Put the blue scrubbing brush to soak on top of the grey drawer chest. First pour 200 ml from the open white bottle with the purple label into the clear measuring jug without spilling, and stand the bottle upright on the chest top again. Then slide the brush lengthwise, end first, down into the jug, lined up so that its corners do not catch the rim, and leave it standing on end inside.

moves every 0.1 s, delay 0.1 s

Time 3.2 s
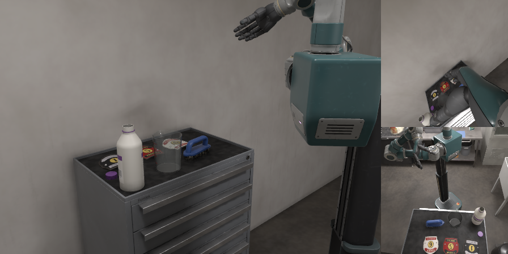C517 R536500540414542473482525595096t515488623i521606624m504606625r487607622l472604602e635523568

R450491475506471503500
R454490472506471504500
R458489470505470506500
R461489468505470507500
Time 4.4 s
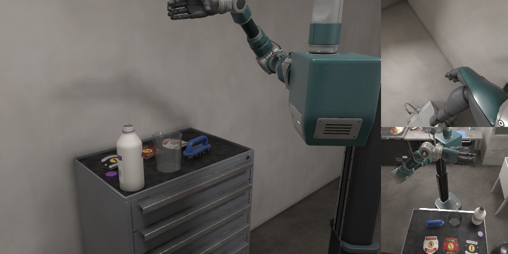C517 R499484503479522405403482517096t515488623i521606624m504606625r487607622l472604602e581533584

R484493487486489520500
R483500493484496519500
R482507499482502517500
R481517503482508514500
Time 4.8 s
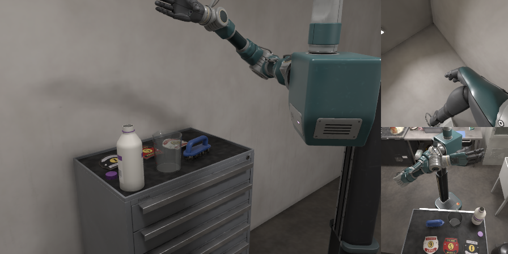C517 R492483500485495401410459516096t515488623i521606624m504606625r487607622l472604602e577540583

R480525507483513510500
R480533509485517507500
R481539510486520505500e502524496
R483546509488522502500
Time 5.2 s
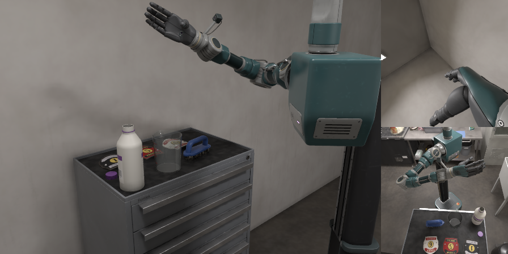C517 R482495505465470411423456546096t515488623i521606624m504606625r487607622l472604602e577550582

R483551508489522500500
R485553507491522498500e493539488
R486555506492522495500
R488557504493521493500
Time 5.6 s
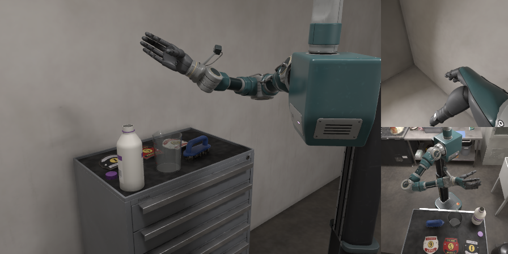C517 R474518511437461433442467574096t515488623i521606624m504606625r487607622l472604602e574566577

R490559502494520492500
R492560501495519491500
R493560500496519490500
R494560498496518489500
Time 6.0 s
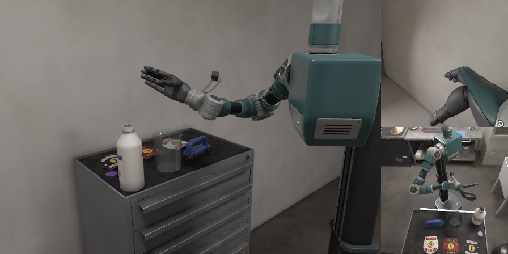C517 R469544513416466457462479590096t515488623i521606624m504606625r487607622l472604602e572584567

R496560496496517488500
R497561495497516487500
R498561494497516486500e500528469
R499561493496515486500e499525469
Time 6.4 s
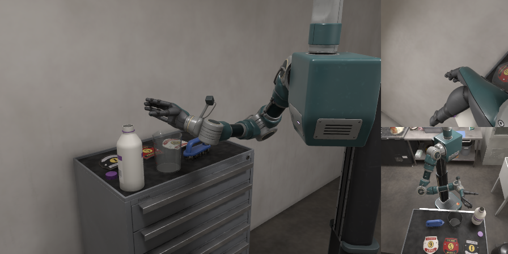C517 R466574513403484484486491599096t515488623i521606624m504606625r487607622l472604602e572599553

R500560492496514485500
R501557491496512485500
R502553490497511486500
R502545491497509488500e499513476
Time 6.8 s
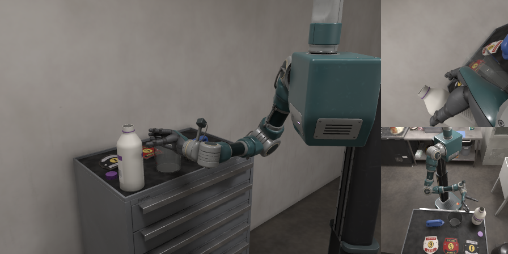C517 R466599510400504502502498600096t515488623i521606624m504606625r487607622l472604602e573608539

R502535493497507490500
R501524495498504493500
R501516496499503495500
R501507497
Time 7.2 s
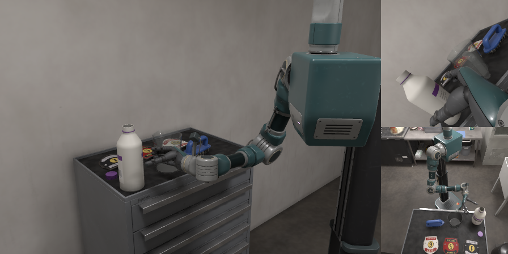C517 R466609509401513508508500600096t515488623i521606624m504606625r487607622l472604602e572611532

R501501498
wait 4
R502499498
hold
R501499498
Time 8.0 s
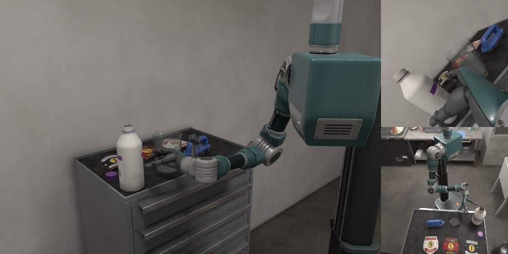C517 R467609509401514508508500600096t515488623i521606624m504606625r487607622l472604602e572611532

hold
hold
R499500500
R496500501
R490501502
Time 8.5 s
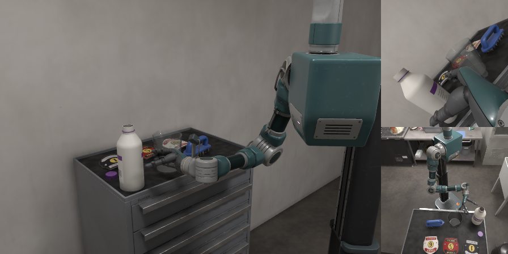C517 R466609509401514508508500600096t515488623i521606624m504606625r487607622l472604602e572611532

R486502503
R482502503
R480502503
R478501502e483496498
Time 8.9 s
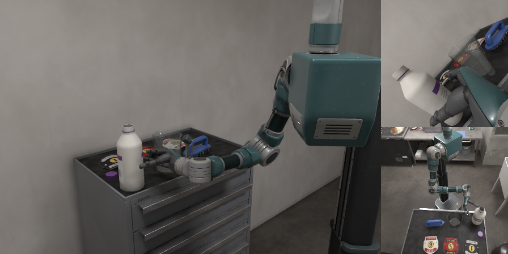C517 R458610511401514508508500600096t515488623i521606624m504606625r487607622l472604602e567611530

R479501501
R480501501
R483501501
R488500499
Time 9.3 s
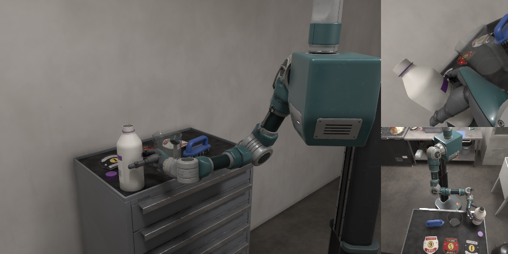C517 R449611512401514508508500600096t515488623i521606624m504606625r487607622l472604602e560610528

R494500499
R498499499
hold
R501499499
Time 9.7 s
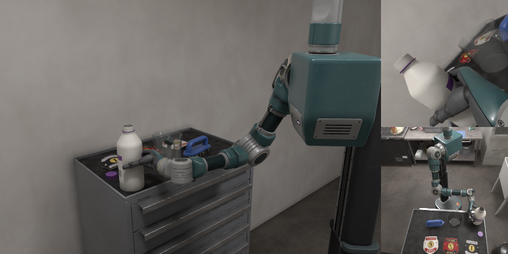C517 R447611512401514508508500600096t515488623i521606624m504606625r487607622l472604602e559609528

Rt500502501i500498501m500497500r500497500l500498501
Rt500508501i500492501m500492500r500492500l500494503
Rt500511501i500489501m500488500r500488500l500492504
Rt500512500i500487500m500488500r500488500
Rt500509500i500489500m500488500r500488500l501495502
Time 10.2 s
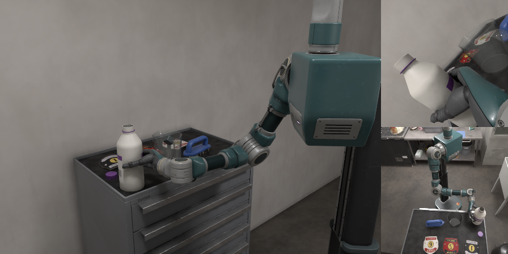C517 R447611512401514508508500600083t515497624i521594625m504595625r488595622l472597606e559609528

Rt500502500i500499500m500497500r499500500l501494503
Rt500515501i500495501r500498500
Rt500530500i500489501m500496500r500497500
Rt501541497i499482500m500492499r501495500
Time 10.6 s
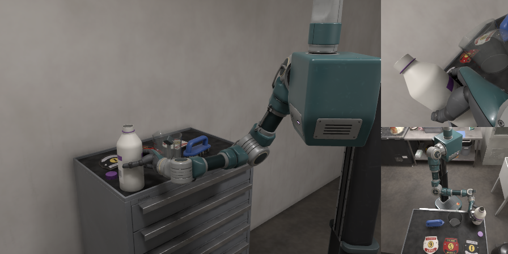C517 R447611512401514508508500600080t515499624i521593625m504593625r487594621l473591608e559609528

Rt502539497m500491499
Ri499480500m500489499r501494501l500496501
hold
hold
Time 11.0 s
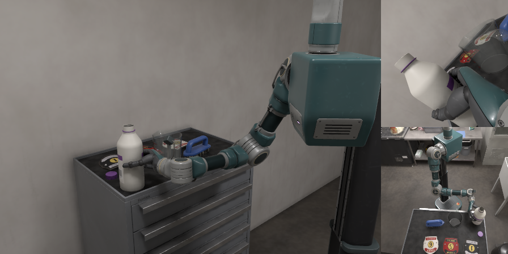C517 R447611512401514508508500600077t516500624i521592625m504593625r488594622l473590609e559609528

R501497499t500538496r500495500l500499501
R501493499
R501486499
R501479499i501480500l501496501
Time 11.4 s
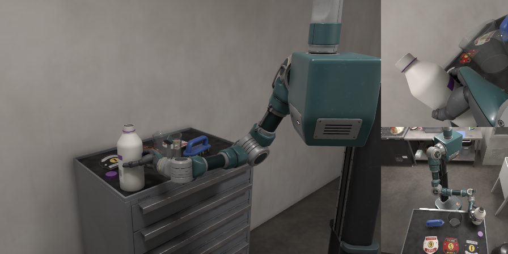C517 R447609512401514508508500600077t514501624i520592625m503593625r487594622l472591609e559609528

R501477498
R501477498500500500500e494496505
R501482499
R501489499t503538496i500481500l501498501
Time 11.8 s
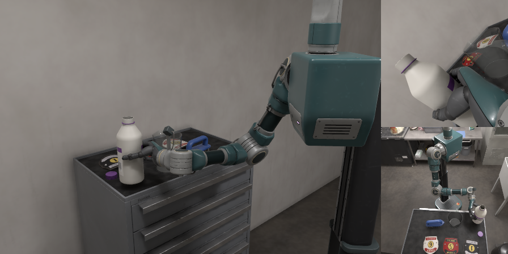C517 R447601512401514508508500600077t514501624i520592625m503593625r487594622l472590609e557608529

R501494499
hold
hold
hold
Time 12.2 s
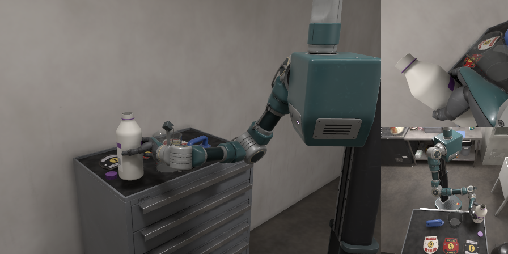C517 R447600512401514508508500600077t514501624i520592625m503593625r487594622l472591609e557608529

R502499499499501500500
R503498500498503501500
R504498502496506502500
R504498504495509502500
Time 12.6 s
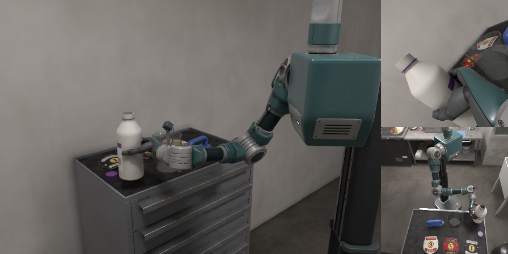C517 R447600513402513512513503599077t514501624i520592625m503593625r487594622l472591609e556609527

R505497507493512503500
R505496508492514504500
R506497508490516504500
R506497508490516504500
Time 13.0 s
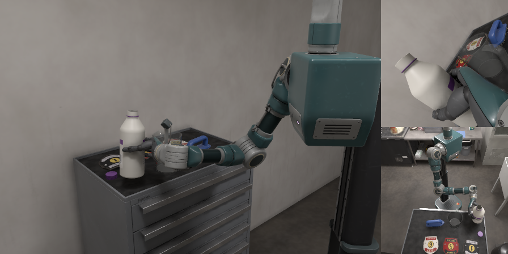C517 R449599517404511527529514595077t514501624i520592625m503593625r487594622l472591609e554610519

R507496508490516504500e487499482
R507497509490516504500e486497484
R505496510490516504500
R505496509490515505500t504537496l500498501
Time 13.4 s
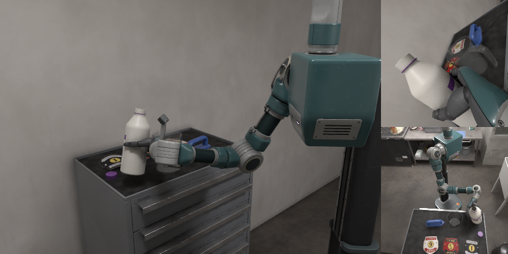C517 R452599523414512550551531580077t514501624i520592625m503593625r487594622l472591609e549609512

R505496506489513506500
R505496505488510507500
R504496504487506508500
R503496502487504510500
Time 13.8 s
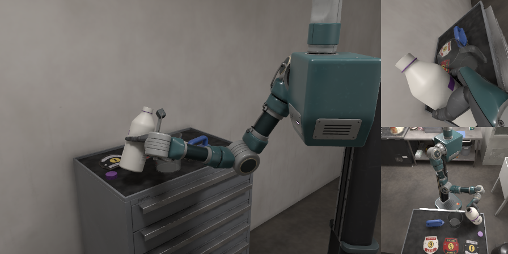C517 R453598526421513560558550565077t515501624i520592625m503593625r487594622l472591609e546609506

R503496501487502512500
R503496500487501512500e504502498
R502496499487500512500
R501495499487500512500
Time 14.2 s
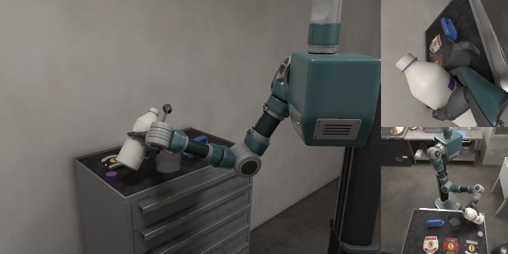C517 R454597527421512560550567554077t515501624i520593625m503593625r487594622l472591609e548610504

R500495498487500511500
R500495497488500511500
R500496496489500510500
R499496496490500510500
